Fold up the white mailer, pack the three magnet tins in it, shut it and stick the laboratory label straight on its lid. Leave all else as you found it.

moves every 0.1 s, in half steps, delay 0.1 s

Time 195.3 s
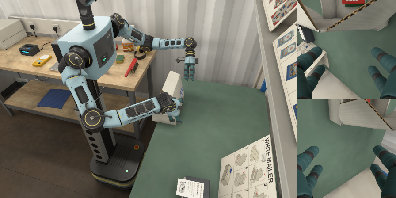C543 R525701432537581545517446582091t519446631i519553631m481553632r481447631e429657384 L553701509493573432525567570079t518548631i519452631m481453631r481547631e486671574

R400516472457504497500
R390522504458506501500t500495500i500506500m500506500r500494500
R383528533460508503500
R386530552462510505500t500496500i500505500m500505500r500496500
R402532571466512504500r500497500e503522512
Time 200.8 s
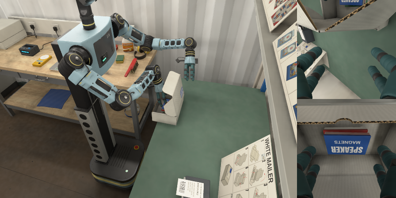C543 R509723491535593490530499595098t518443631i519557631m481558632r481442631e453673430 L553702509493573432525567570079t518548631i519452631m481453631r481547631e486671574

R381504531t500506501i500496500m500496500r500504500
R387532530498500498500t500505500i500496500m500496500r500504500
R402552524t500504500i500496500m500496500r500504500
R439578516t500500499i500499500m500499500r500502500
R472592505t500507500i500488501m500488501r500512501
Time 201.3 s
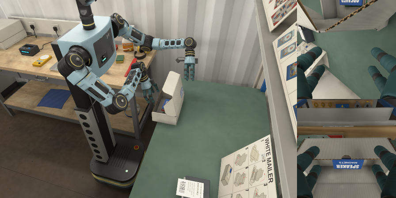C543 R491727497536593488530500595087t518449631i519552631m481553631r481447631e446679431 L553702509493573432525567570079t518548631i519452631m481453631r481547631e486671574

R492576499t500501500i500498500m500498500r500503500
Rt500508501i500489501m500489501r500511501
Rt500497500i500504499m500503499r500497499
R498504498
hold
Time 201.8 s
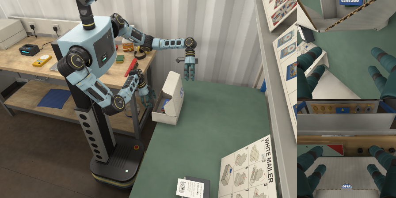C543 R489739497536593488530500595077t518453632i519546632m481546632r481454632e444681432 L553702509493573432525567570079t518548631i519452631m481453631r481547631e486671574

hold
Ri500501500
hold
hold
R498498498
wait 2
R511502495 L531482510495488507500
R523506491 L565466522488476514500
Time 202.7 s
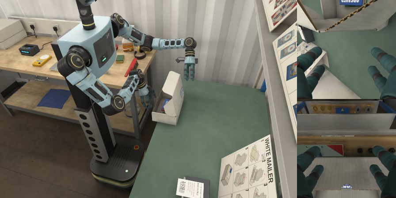C543 R489739497536593488530500595085t518450631i519550631m481550631r481450631e444681432 L554701509493573432524567570079t518548631i519452631m481453631r481547631e486671574

R531508488 L593452531484466520500
R531508488 L595452533483464522500
R531504488 L551466522486470518500
R533502488 L503484510491478511500
R540500485 L476496501
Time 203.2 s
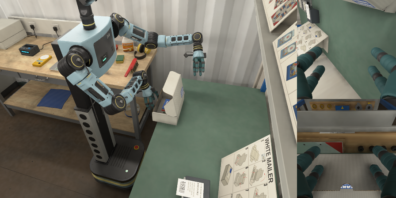C543 R496740495535593488530500595085t518450631i519550631m481550631r481450631e446680432 L567694514499565424499576565079t518548631i519452631m481453631r481547631e493665570

R550500482 L478500499498494502500
R558500481
R564500478
R560500480
R554498481
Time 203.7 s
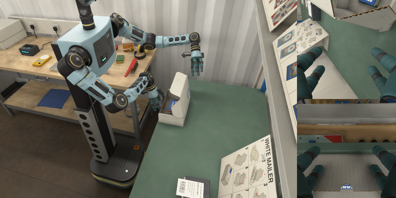C543 R508740491535593488530500595085t518450631i519550631m481551631r481450631e449677433 L566695514500565424498576565079t518548631i519452631m481453631r481547631e491667572

R542498485
R529496488
R499482494m500499501e509492491
R471466497502500498500t500501500i500499500m500498500r500502500
R453450478506498499500m500499500r500501500
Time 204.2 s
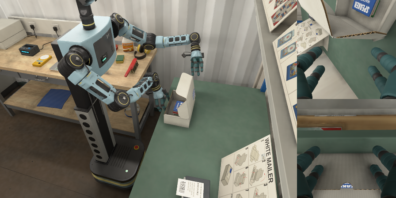C543 R511738490536593489530500595085t518450631i519550631m481550631r481450631e451675432 L566695514500565424498576565079t518548631i519452631m481453631r481547631e491667572

R448442452508498499500r500502500
R450436420512496501500r500501500
R455432399514494500500i500499500m500499500r500502500
R462430386516494500500t500501500r500500501
R467432379518494500500r500501500
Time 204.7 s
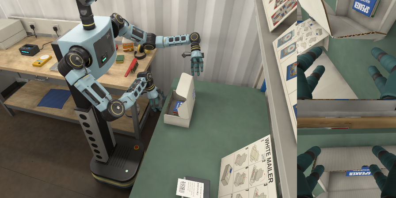C543 R502724474537593499527491596082t518451631i519549631m481549631r481452631e444674411 L565694514500565424498576565079t518548631i519452631m481453631r481547631e491667572

R475434376522494501500i500499500
R482436373524492501500m500499500r500501500
R490440370529492503500t500501500i500499500
R498442367531490502500
R504444369532492502500
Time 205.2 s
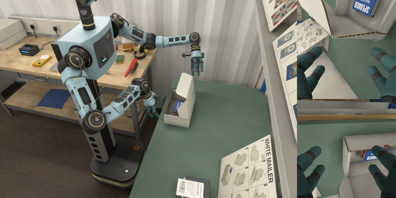C543 R499713449535592518522473594080t518452631i519549631m481548631r481452631e428663387 L565694514500565424498576565079t518548631i519452631m481453631r481547631e491667572

R513444375534494500500t500501500i500498500m500498500r500502500
R527446390534498500500i500499500m500499500r500500499
R543448408536502500500r500499500
R562450432538508499500r500499500
R579454452540514501500e525494503
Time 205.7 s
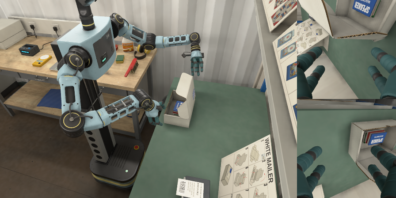C543 R505704431535586537521454586079t518453631i519548631m481547631r481452631e417651377 L565694514500565424498576565079t518548631i519452631m481453631r481547631e491667572

R593458470543520503500
R600460481543522503500
R603462487543524503500
R604464491541524503500
R597470506537522503500
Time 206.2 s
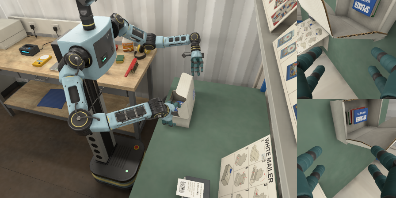C543 R524696427540573556533432565079t518453631i519548631m481547631r481452631e427654381 L565694514500565424498576565079t518548631i519452631m481453631r481547631e491667572

R590478527531520502500
R574494563520514502500
R559504587512508501500
R536508578
R516506550
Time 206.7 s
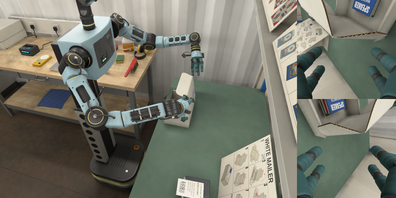C543 R540694437543565563540424551079t518453631i519548631m481547631r481452631e440658390 L566694514500565424498576565079t518548631i519452631m481453631r481547631e490667572

hold
hold
hold
hold
hold
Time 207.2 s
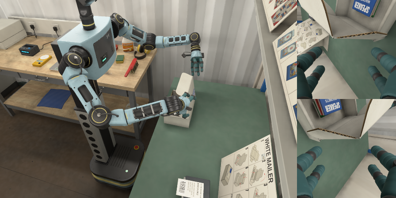C543 R540694440544565562540424551079t518453631i519548631m481547631r481452631e441659391 L565694514500565424498576565079t518548631i519452631m481453631r481547631e490667572

hold
L496496502
hold
R496498500
hold
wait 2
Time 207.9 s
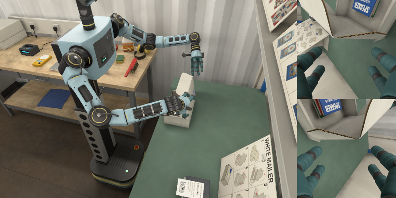C543 R540694440544565562540424551079t518453631i519548631m481547631r481452631e440659391 L565694514500565424498576565079t518548631i519452631m481453631r481547631e490667572

R496504517 L489504489
R496510531 L479508478
R497512539e511502511 L478510470
R500510536 L480510470
R501508526 L475510475
R500506518500500498500 L467510478498500498500
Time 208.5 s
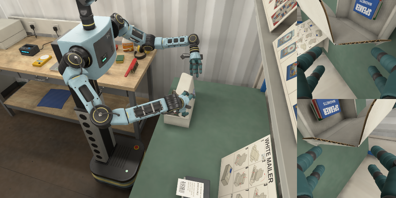C543 R541696445544565562539424551079t518453631i519548631m481547631r481452631e442659393 L563696510500565424498576565079t518548631i519452631m481453631r481547631e488670571

R494504513 L461508481
R486502516500500496500 L462506483
R482502520 L464504482500500498500
R481504527500500496500 L469502480500500496500
R482504530500500496500 L471502479t501499501
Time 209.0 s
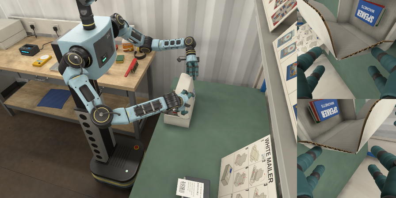C543 R539697449545564562538423552079t518452631i519548631m481547631r481452631e441660393 L556698506501564424499576564079t518548631i519452631m481453631r481547631e483674574

R484504534 L475502479498500496500
R488504536500500496500 L479502478
R492504535 L481504480498500498500
R496504531500500496500 L486504484498500498500t500498500
R497504525 L490502487t500497500
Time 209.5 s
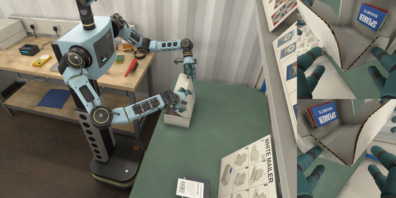C543 R538698456546564562536423552080t518452631i519548631m481547631r481452631e440662394 L552698502503564423500577564080t519549631i519452631m481453631r481547631e480676574

R498502516 L493502493498500498500
R497500510
Rt501501500
hold
Lt500498500
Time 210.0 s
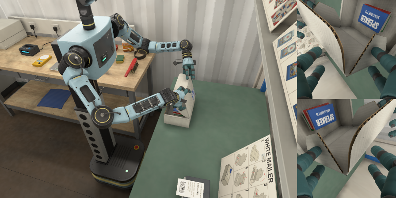C543 R538699458547564561536423553080t519451631i519548631m481547631r481452631e441662394 L552699502503563423501577563079t519547631i519452631m481453631r481547631e480676574

Rt500502500
R494500503500500498500 L494500499500500498500
R483508506496500486500 L480508502496498486500
R469516510493500473500 L465514508493498473500
R461520511490500465500t500502501 L457518511490498465500
R459520511490500465500 L457518513488500465500
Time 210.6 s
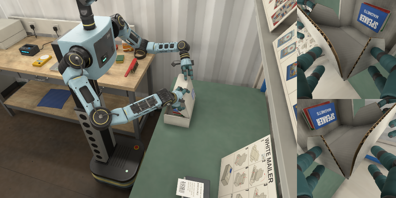C543 R534701459555560559525421556079t519453631i519548631m481547631r481452631e436664392 L547701503512560421511579561078t519547631i519452631m481453631r481547631e473680577

R461520511492498467500 L461520511488500467500
R465522510492498469500 L465522508490500469500
R467522510492500469500 L469522508490500469500
R469522510492500471500 L469522508490500471500
R477516509495500478500 L477516507493500479500t500500501i500501500
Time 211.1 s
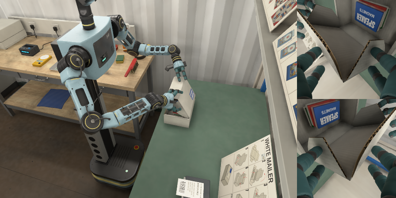C543 R528705461565551556510421561079t518453632i519548631m481547631r481452631e427668391 L542704505522551417527579555078t519547631i519452631m481453631r481547631e460684582

hold
L494504501
R496500500500500498500t501501499i500498500
R498500500 Li500503501m500501500r500499500
Rt501500499 Lt500497500i500508501m500507500r500494500
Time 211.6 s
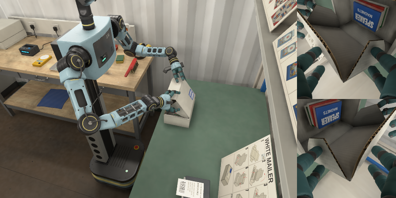C543 R527706461568548555505422562079t519453631i519548631m481547631r481452631e425669391 L540706505525549416531578554079t519547632i519452631m481453631r481547631e457685582

Lt500495499i500511500m500509500r500491500
Lt500495500i500510500m500509500
Rt500501501 Lt500494500i500510500m500507500r500493500
Rt499501501i500501500 Lt500493500i500510500m500506500r500494500
Ri500501500
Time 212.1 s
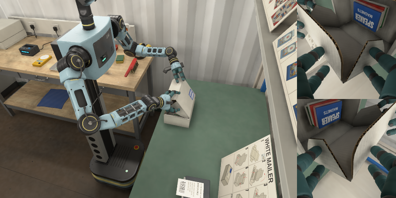C543 R527706461568549555506422562078t519453631i519547631m481547631r481452631e425669391 L540706505525548416531578554069t519543631i519457631m481463631r481538631e457685582

Lt500496500i500506500m500501500r500499500
R498500502 Lt500499500i500504500m500498500r500501500
Li500503500m500497500r500502500
R496502502500500498500 L496502500500500498500t500501500i500502500m500496500r500502500
R492504503499502494500 L494504501497500494500r500503500
R486508504497502488500 L488510503497500488500i500502500m500497500
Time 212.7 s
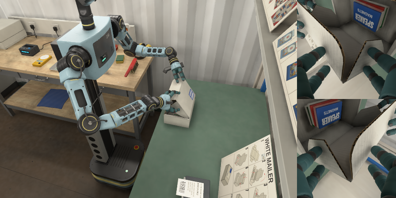C543 R526706461568548555505422562079t518453631i519548631m481547631r481452631e424670391 L540706505525548416531578554068t519542631i519458631m481462631r481539631e456685582

R478514505496502482500 L483516506494502483500i500502500
R474520503493500477500t501500500 L479522511493500477500
R474526503493500473500 L477526511493500473500i500502500r500501500
R474528503492500471500 L477528511492500471500m500499500
R476528503492500471500 L477530511490500471500i500502500
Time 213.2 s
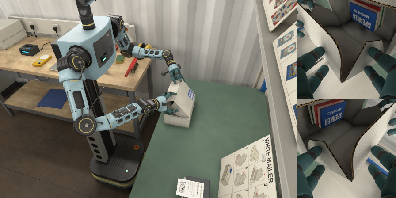C543 R522711462576539552492426566079t519452631i519548631m481547631r481452631e417674393 L536710507532539413544575550069t518543631i519457631m481460631r481541631e448686582

R478526503493500477500 L481526508493500475500
L489518505
R492508501497500492500t499500500 Lr500501500
hold
hold
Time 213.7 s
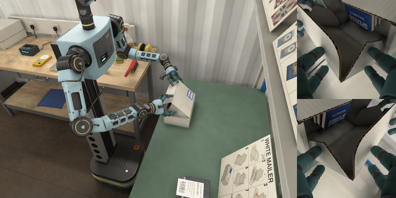C543 R520713462579534551486429568079t518452631i519548631m481547631r481452631e413677396 L535713508535533413551572548070t518543631i519456631m481460631r481541631e443688580

Rt500501500 L498500500
hold
hold
hold
R500498502
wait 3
L494486519502500500500i500502500
L492474533508500501500i500501500
Rt500501500 L498462531520500498500t500502500i500498500m500498500r500502500e500484532
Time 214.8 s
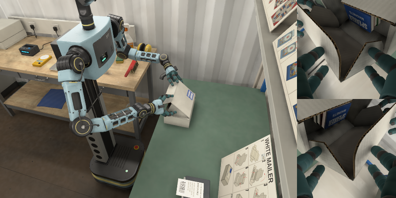C543 R520713462579534551486429569080t518452631i519548631m481547631r481452631e413677396 L534712510535535413551571549070t518543631i519457631m481460631r481541631e442687582

Ri500499500 L504458514529500492500t500501500i500498500m500499500r500501500e516484532
L512458497537500489500i500499500m500497500r500502500
L518460486541500489500t500499500i500501500m500500499r500500499
L524466479543500493500t500496500i500507500m500506500r500494500
L529472476542498497500t500497500i500504500m500502500r500498500
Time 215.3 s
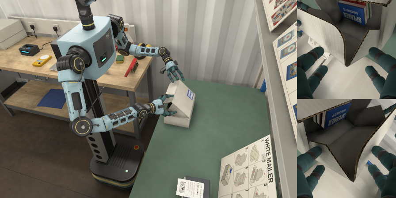C543 R520713462579534551486429569080t518452631i519549631m481547631r481452631e413677396 L536705511537550422554557562071t518543631i519456631m481458631r481542631e448684587

Ri500498501 L535482473541496505500t500497500i500505500m500505500r500495500
L540490469540496511500t500498500i500502500m500499500r500499500
Rt501501501i500497501 L546498464541494519500t500497500i500505500m500505500r500494500
L545502458539494523500t500496500i500503500m500502500r500498500
Ri500497500 L538506447534494530500i500505500m500506500r500495500
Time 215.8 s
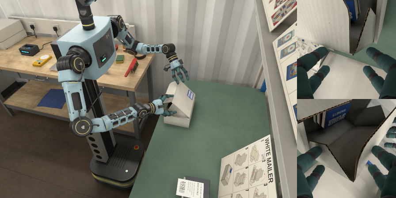C543 R520713462579534551486429569080t519452631i519548631m481547631r481452631e413677396 L545704504534574442549539578059t518538631i519463631m481464631r481536631e467682580

L525510438530496533500t500496500m500503500r500498500
Rt500501500 L509512430523498535500i500505500m500504500r500495500
Ri500496500m500495500r500505500 L499516430519498536500t500493499i500510498m500509498r500490498
Rt500505500i500490501m500490501r500510501 L493518444512500533500t500499500i500502500m500502500r500498500
R496498499 L491520463509500527500t500495499i500506499m500507499r500494499
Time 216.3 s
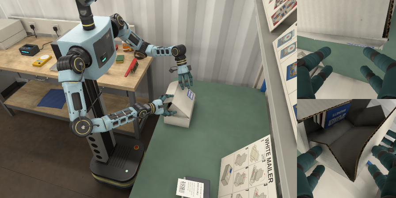C543 R520713462579534551486429569079t519453632i519548631m481545631r481454631e412677396 L548707492517587455539536585046t518532631i519470631m481470631r481530631e482678564

R486486486498500502500t500506500i500490500m500492500r500508500 L491520479507500523500t500497501i500501501m500501501r500500501
R477472475493500505500t500504500i500493500m500496500 L491520489506500519500t500497500i500504500m500504500r500496500
R483460476481500508500t500499500i500501500m500501500r500499500 L491516493t500494499i500509498m500509498r500491498
R496456486469500510500t500499500m500506500r500495500 Lt500499500i500499500m500499500r500501500
R510454497459502513500t500499500i500503500r500494500 L494506501
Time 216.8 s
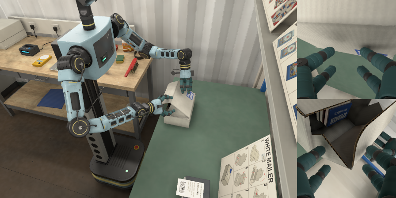C543 R518708458577541548489434574070t519456632i519542632m481538632r481461632e411674392 L546711488505591460535537586034t518527630i519477630m481477630r481523630e485676558

R515452504456502516500t500504499i500497499m500501499r500499499 Lt501501501r500505501
R512452513456504518500i500497499 L496504502t501501501
R502452520458506521500t500504500i500496500m500496500r500504500
R490454530461508527500t500505500i500495500m500495500r500505500 L496502502t501502501
R476454537466510532500t500511500i500489500m500489500r500511500 L496502502
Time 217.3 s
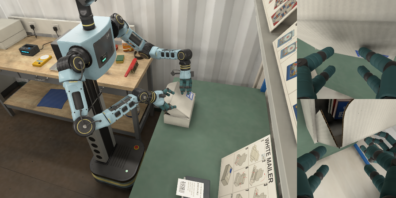C543 R520701460573560533497454589063t519461631i519540631m481539631r481461631e421675395 L546711488504591460534536586039t518527631i519472631m481472631r481528631e485676558

R464462549468512534500t500504500i500494500m500494500r500506500 L494502503
R453474560472514536500t500511498i500483497m500483497r500518497 Lt501502500
R443494574474516535500t500505500i500495500m500495500r500505500 L496502502t501503500
R434512585476516535500t500510500i500491500m500491500r500509500
R427532594478514533500t500503501i500497501m500497501r500503501
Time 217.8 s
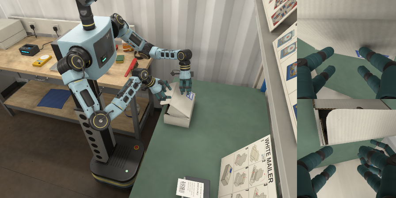C543 R512696470558580514513474596037t519473630i519526630m481525630r481475630e436677407 L546711488504591460534537586039t519528631i519472631m481472631r481528631e485676558

R428550598480514531500t500509501i500491501m500491501r500509501
R445574592484512530500t500504499i500493498m500493498r500507498
R465588579485510526500t500513496i500480493m500480493r500519493
R482572553490506519500t500502499i500497499m500497499r500503499 Lt500503500
Rt500510497i500486495m500486495r500513495
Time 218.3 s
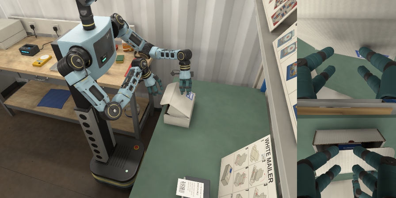C543 R502709487541591499525490596012t519485629i519512628m481512628r481488628e443681425 L546711488504591459534537586039t519528631i519472631m481472631r481528631e485676558

Rt500499502i500505503m500505503r500495503
R496504502t500504499i500493498m500493498r500507498 Lt500504501
Rt500497503i500507504m500508504r500493504
Rt500504499i500493498m500494498r500506499
R500500500t500497502i500506503m500507503r500493503
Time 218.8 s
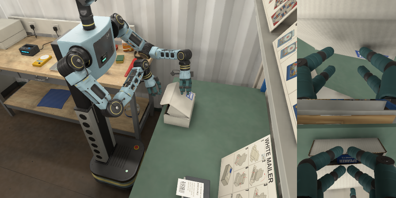C543 R501713489538592497526492596005t519488630i519509629m481509629r481491629e443681427 L545711489504591459534537586040t519528631i519472631m481472631r481528631e485677558

R514508496500502500500i500505502r500495502
R528520495
R535530492
R535536492
R535538494 L496502500
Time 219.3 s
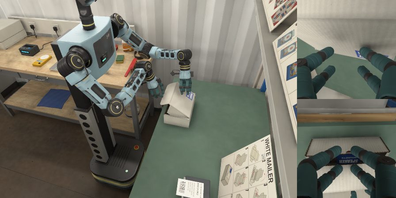C543 R507717488538592497527492596014t519485631i519515631m481515631r481485631e444681427 L545711489504591459534537586041t519529631i519472631m481472631r481528631e485677558

R536536498
R538528501 L496502500
R541520505 L496504502
R535516510 L494504503t500502500
R528514511 L492506503
